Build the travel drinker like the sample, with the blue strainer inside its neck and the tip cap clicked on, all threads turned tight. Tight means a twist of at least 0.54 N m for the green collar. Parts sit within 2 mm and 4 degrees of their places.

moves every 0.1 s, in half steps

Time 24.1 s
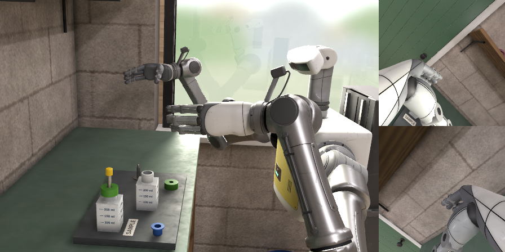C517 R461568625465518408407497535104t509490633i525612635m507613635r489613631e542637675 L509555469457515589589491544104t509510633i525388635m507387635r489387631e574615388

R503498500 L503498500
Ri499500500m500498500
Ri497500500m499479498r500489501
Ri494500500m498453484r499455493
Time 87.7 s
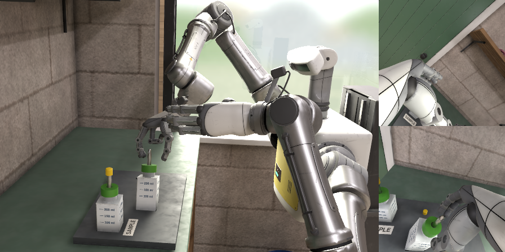C517 R479609536493596472408505539054t513516634i526585636m507586636r489543572e524515613 L509555468457515589589491544104t509510633i525388635m507387635r489387631e574615388

R490510503498500494500
R497506500
hold
R502500503
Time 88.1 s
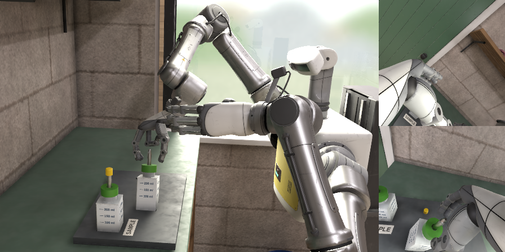C517 R477610536496596472408508539054t513516634i526585636m507586636r489543572e522517614 L509555468457514589589491544104t509510633i525388635m507387635r489387631e574615388

R502500503
hold
R502496496504500499500
R501496489509500498500
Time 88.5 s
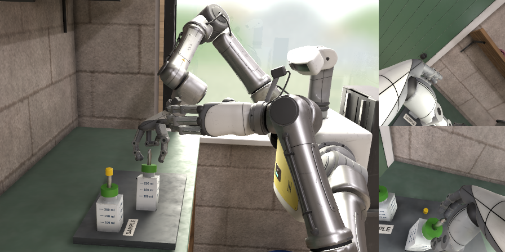C517 R478610536496596473408507539054t513516634i526585636m507586636r489543572e522517613 L509555469457515589589491544104t509510633i525388635m507387635r489387631e574615388

R500496484512500499500
R501496482514500499500
R499494483514498499500
R499494483512498499500
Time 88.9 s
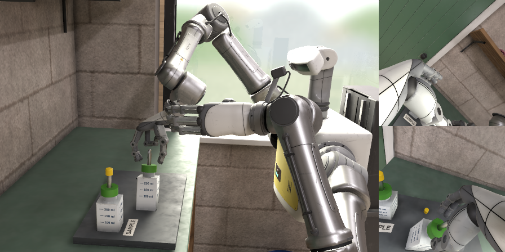C517 R477610532498598483408505539054t513516634i526585636m507586636r489543572e521516605 L509555468457514589589491544104t509510633i525388635m507387635r489387631e574615388

R500494484512500499500e499496457
R500496484514500499500
R501494482514500499500
R501496482513500497500
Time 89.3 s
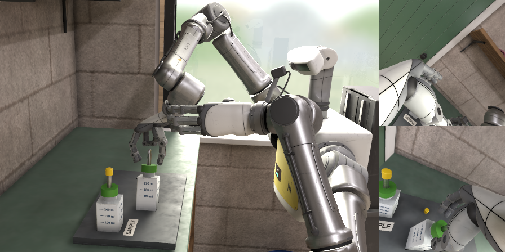C517 R477609528499600493408502540054t513516634i526585636m507586636r489543572e521515596 L509555468457514589589491544104t509510633i525388635m507387635r489387631e574615388

R502496486512500499500
R501496489510500500500
hold
hold
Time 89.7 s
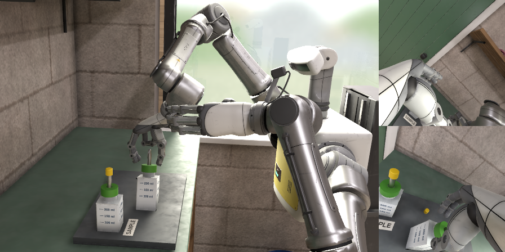C517 R477608526500600500408500540054t513516634i526585636m507586636r489543572e520516590 L509555468457514589589491544104t509510633i525388635m507387635r489387631e574615388

hold
hold
hold
R501500512493500501500
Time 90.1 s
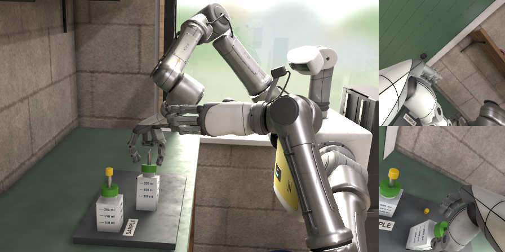C517 R477608526500600500408500540054t513516634i526585636m507586636r489543572e521516590 L509555468457514589589491544104t509510633i525388635m507387635r489387631e574615388

R501502524486500501500
R502502542477500503500
R504504548470500504500
R505506539474500503500
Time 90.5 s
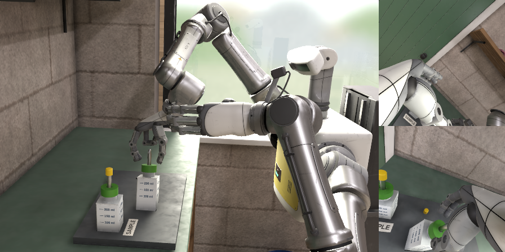C517 R477609532498599484408505539054t513516634i526585636m507586636r489543572e521516604 L509555468458514589589491544104t509510633i525388635m507387635r489387631e574615388

R504510525481500502500
R503516508e497506510
R502522499e493504488
R502522496
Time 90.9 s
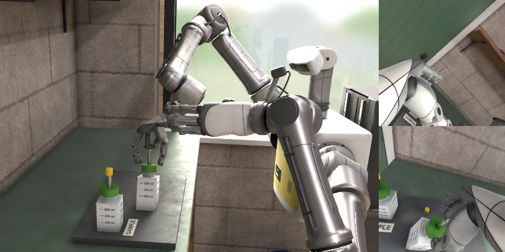C517 R477613534497597475408507538054t513516634i526585636m507586636r489543572e520517609 L509555468457514589589491544104t509510633i525388635m507387635r489387631e574615388

R500520497
R500512500
hold
R504498502
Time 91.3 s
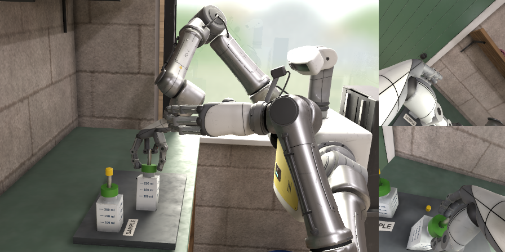C517 R477616534497597476408507539054t513516634i526585636m507586636r489543572e519518607 L509555468457514589589491544104t509510633i525388635m507387635r489387631e574615388

R504498502t500502500i500498500m500498500
Rt501505500i500495500m500494500
Rt501505500i500495500
Rt501504500i500495500m500494500
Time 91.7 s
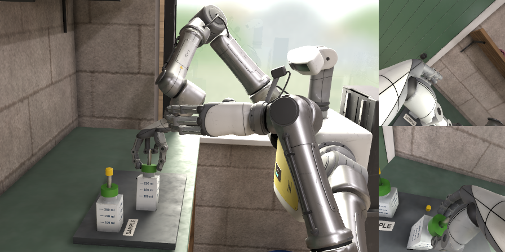C517 R477616533497597476408507539046t513520634i526581636m507581636r489543572e519518607 L509555468457514589589491544104t509510633i525388635m507387635r489387631e574615388

Rt501504500i500495500m500494500
Ri500495500m500494500
Rt500499500i500495500m500499500
Rt500501500i500499500m500498499
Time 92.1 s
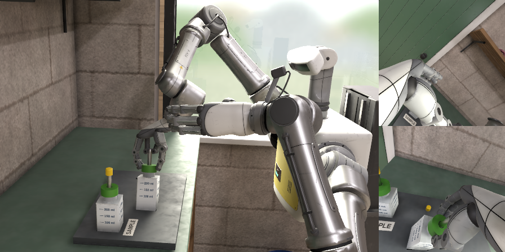C517 R477616534497597476408507539040t514521634i526577636m507577636r489543572e519518607 L509555468457514589589491544104t509510633i525388635m507387635r489387631e574615388

Rt501518497i499493498m500491497r500501498
Rt504535490i498486496m499484494r500500497
Rt505544483i498479493m499479491r500500497
Rt505542484r500500497
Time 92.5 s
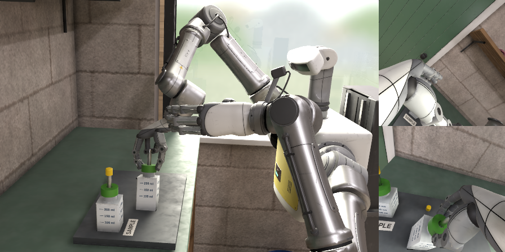C517 R477616533497597476408507539036t514524634i526576635m507576635r489543569e519518607 L509555468457514589589491544104t509510633i525388635m507387635r489387631e574615388

Rt505542484i497477493m499477491r500500497
Rt505542484r500500497
Rt504539485i497479494m499479492r500500497
Rt503532490i498483496m500484494r500501497
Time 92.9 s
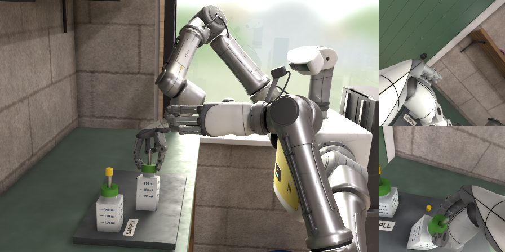C517 R477616533497597476408507538036t514524634i525576635m506575635r489543565e519518607 L509555468457514589589491544104t509510633i525388635m507387635r489387631e574615388

Rt503531491i498484496r500501497
R500498500502502499500t502531490r500501497
R500496497504502499500t502531490
R502496493507500499500t502531490r500501498
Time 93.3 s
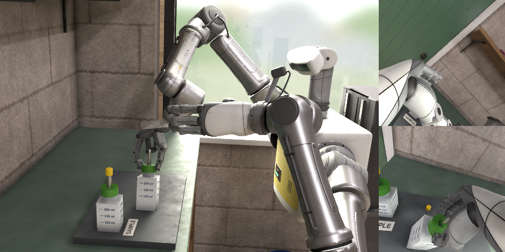C517 R477616533498597477408507539036t514523634i525576636m506576635r489545562e519518606 L509555468457514589589491544104t509510633i525388635m507387635r489387631e574615388

R503496490508500501500t502531490
R500496490510500500500t503533489i498483495m500483494r500502499
R501496489509500498500t503537487i498480494m500481493
R500498490509500498500t504541485i498478494m500479492
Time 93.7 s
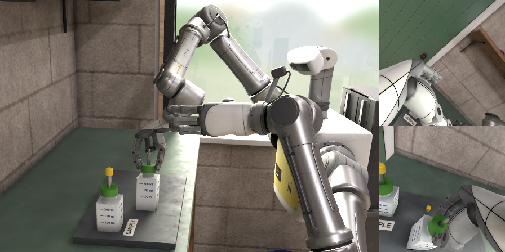C517 R477615531498599484408505540036t514523634i525576635m507575635r489547560e519518601 L509555468457514589589491544104t509510633i525388635m507387635r489387631e574615388

R501500489510500500500t504543483i498478493m499478491
R501500489510500500500t504543483
R500500487509500498500t504543483
R501502489509500498500t504542483
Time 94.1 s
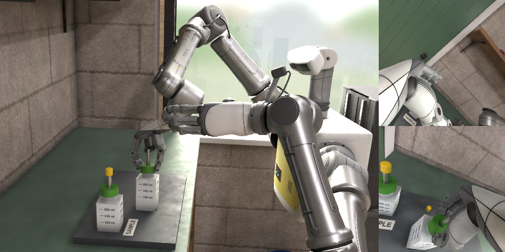C517 R477614529499600491408503540035t514524634i527575635m506575635r489547560e518518595 L509555468457514589589491544104t509510633i525388635m507387635r489387631e574615388

R500504490510500500500t504542483i496478493
R500506490509500498500t504542483
R500506490509500498500t504543483
R499508493t504543483
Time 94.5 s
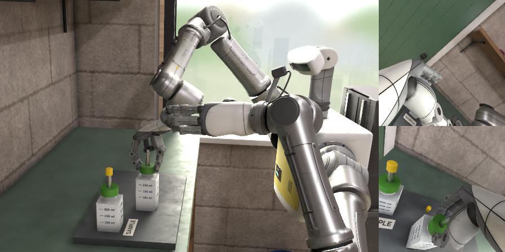C517 R477614527500600498408501540035t514524634i526575635m506575635r489547560e518518590 L509555468457514589589491544104t509510633i525388635m507387635r489387631e574615388

R500500503497500500500t504543483
Rt504543483m500479492
Rt504543483
Rt504543483
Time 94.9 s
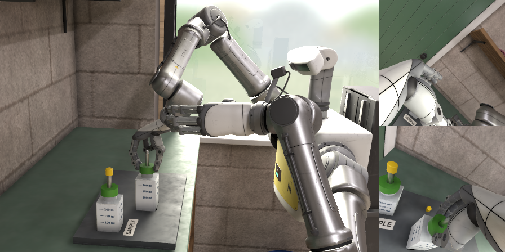C517 R476613527500600497408501540036t514523634i526575635m507575635r489547560e518518591 L509555468457515589589491544104t509510633i525388635m507387635r489387631e574615388

Rt504543483
Rt504543483
Rt504543483
Rt504543483
R502500503t504543483
R502498503t504543483
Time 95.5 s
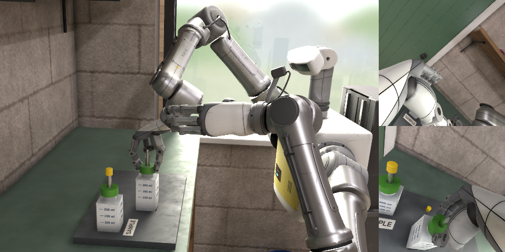C517 R476613527500600497408501540036t514524634i526575635m507575635r489547560e518518591 L509555468457514589589491544104t509510633i525388635m507387635r489387631e574615388

Rt503543483
R502498506500498500500t503543483
R503498508500496500500t503543483
R503498508t503543483
R502500506500498500500t503543483
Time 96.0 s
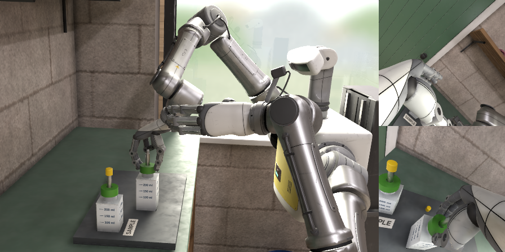C517 R477614527500600497408501539036t514524634i526575635m507575635r489547560e518518592 L509555468457514589589491544104t509510633i525388635m507387635r489387631e574615388

Rt503543483
R502502503t503543483
R501504502t503543483
R500508500503500500500t503543483
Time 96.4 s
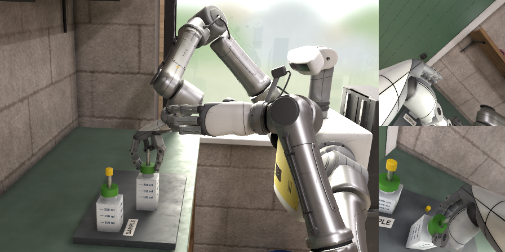C517 R477614528500600497408501538036t514523634i526575635m507575635r489547560e518518592 L509555468457514589589491544104t509510633i525388635m507387635r489387631e574615388

R500510497t503543483
R501500502500500500500t503543483
Rt503543483
Rt503543483
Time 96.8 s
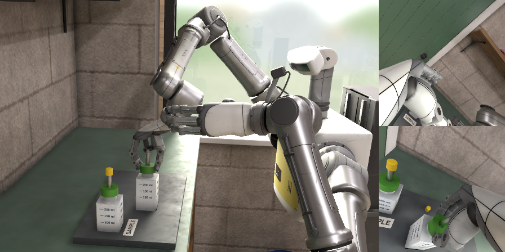C517 R476614528500600498407501538036t514524634i526575635m507575635r489547560e518518592 L509555468457514589589491544104t509510633i525388635m507387635r489387631e574615388

Rt503543483
Rt503543483
Rt503543483
Rt503543483
R502500503t503543483
R502496503t503543483
Rt503543483
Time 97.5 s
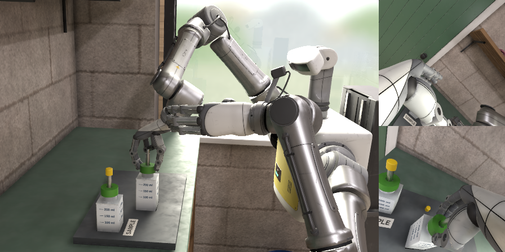C517 R477614528500600498407501538036t514524634i526575635m507575636r489547560e518518592 L509555468457514589589491544104t509510633i525388635m507387635r489387631e574615388

R502496503t503543483
R502496506t503543483
R503496508t503543483
R503498508t503543483
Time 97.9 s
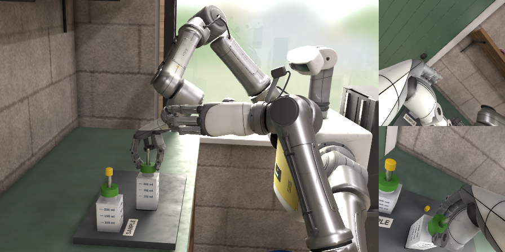C517 R477613528500600498408501538036t514524634i526575635m507575636r489547560e518518592 L509555468457514589589491544104t509510633i525388635m507387635r489387631e574615388

R502498506t503543483
R502498506t503543483
Rt503543483
Rt503543483
Rt503543483
Rt503543483
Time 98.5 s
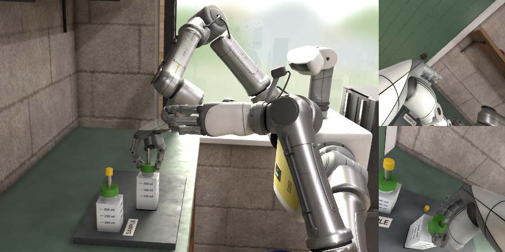C517 R477613529500600498408501538036t514524634i526575635m507575636r489547560e518518593 L509555468457514589589491544104t509510633i525388635m507387635r489387631e574615388

R502498503503500500500t503543483
R502500503t503543483
R503504500t503543483
R503506500t503543483
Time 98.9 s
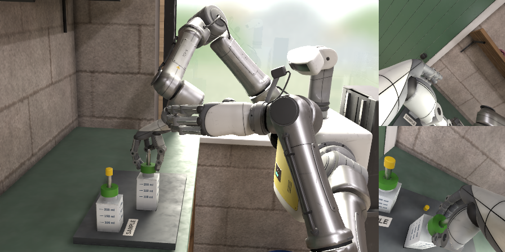C517 R477614529500600499408500538036t514524634i526575635m507575636r489547560e518518592 L509555468457514589589491544104t509510633i525388635m507387635r489387631e574615388

R502506499t503543483
R500506497t502543483
R501504494t502543483
R501502494503500500500t502543483
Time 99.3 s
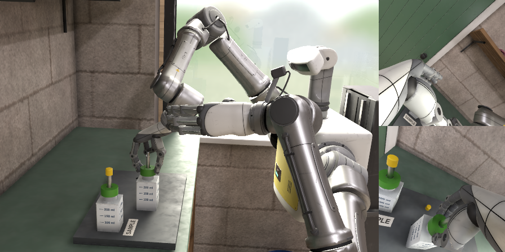C517 R477616528500600499408500538036t514524634i526575635m507575636r489547560e517519591 L509555468457514589589491544104t509510633i525388635m507387635r489387631e574615388

R501502494t502543483
R501502494t502543483
R502500496502500499500t502543483
R503500498t502543483
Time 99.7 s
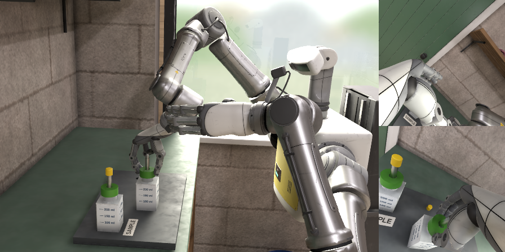C517 R476616526500600501408500538036t514524634i526575635m507575636r489547560e517519588 L509555468457514589589491544104t509510633i525388635m507387635r489387631e574615388

R502500499t502543483
Rt502543483
Rt502543483
Rt502543483
Rt502543483
R502498503498510501500t502543483
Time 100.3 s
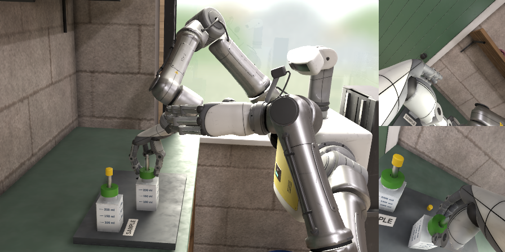C517 R476617526500600501407500538036t514524634i526575635m507575636r489547560e517519588 L509555468457514589589491544104t509510633i525388635m507387635r489387631e574615388

R502498503497526500500t502543483
R503498500497534500500t502543483
R503498500498538501500t502543483
R501498502500538500500t502543483e502506463
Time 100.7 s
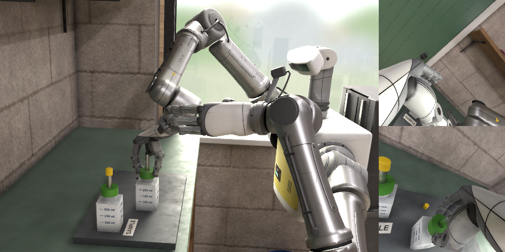C517 R476617526500600500418500557036t514523634i527575635m508575636r489547560e517520583 L509555468457514589589491544104t509510633i525388635m507387635r489387631e574615388

R501498502500540500500t502543483
R502498503500532500500t502543483
R501498502t502543483
Rt503543483
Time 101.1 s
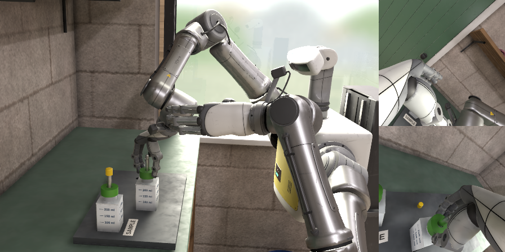C517 R477617526500600500429500571036t514523634i527574635m508575636r489547560e517521578 L509555468457514589589491544104t509510633i525388635m507387635r489387631e574615388

Rt503543483
Rt502542484i496480493m498480492
Rt500521495i498490498m499490497
Rt500499500i499500500m500499500
Ri500501500m500501500
hold
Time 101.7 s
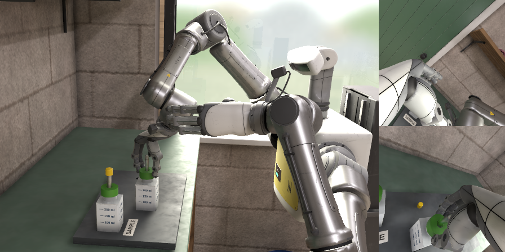C517 R477617526500600500430500571039t514520634i527576636m508576636r489547560e517521578 L509555468457514589589491544104t509510633i525388635m507387635r489387631e574615388

Rt500501500i500501500m500501500
Rt500500499i500502500m500501500
Rt499496500i499505500m500505500r500499501
Ri499507500m499507500r500498505
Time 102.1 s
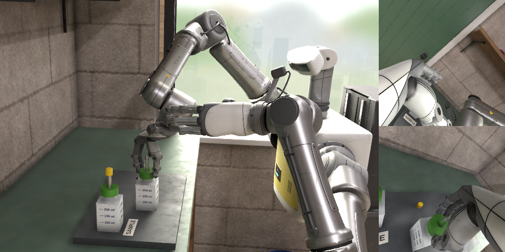C517 R476617526500600500431500572043t513519634i528578635m508579636r489547560e517521578 L509555468457514589589491544104t509510633i525388635m507387635r489387631e574615388

Rt500498500i498504500m499505499r500499506
Rt500501500m499501499r500499506
Rt500502500r500499506
Rt500502500
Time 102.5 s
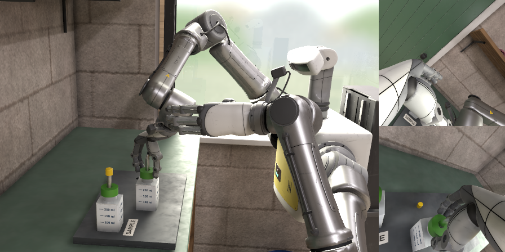C517 R476617526500600500431500572049t513518634i526582635m507583635r489545568e517521578 L509555468457514589589491544104t509510633i525388635m507387635r489387631e574615387

Rr500499503
hold
hold
R502490503r500500501
R502476503
